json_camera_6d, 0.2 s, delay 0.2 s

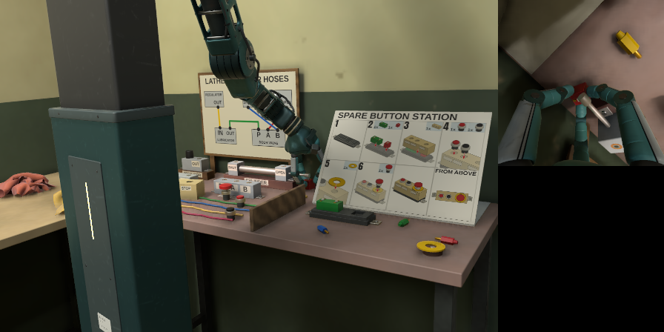R 171 40 1376, 20 92 35, -95 10 28, 23, tips 0 -22 152, 16 9 151, -17 10 152. Base. Camera 366, -6 -98 -21
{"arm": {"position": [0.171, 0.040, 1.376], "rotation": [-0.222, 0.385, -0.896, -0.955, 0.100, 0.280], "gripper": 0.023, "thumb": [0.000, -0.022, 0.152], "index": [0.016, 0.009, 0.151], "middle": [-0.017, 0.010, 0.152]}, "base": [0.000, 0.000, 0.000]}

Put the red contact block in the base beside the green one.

{"arm": {"position": [0.181, 0.036, 1.360], "rotation": [-0.056, 0.354, -0.934, -0.951, 0.265, 0.157], "gripper": 0.008, "thumb": [0.000, -0.017, 0.150], "index": [0.012, 0.006, 0.149], "middle": [-0.010, 0.006, 0.149]}, "base": [0.000, 0.000, 0.000]}
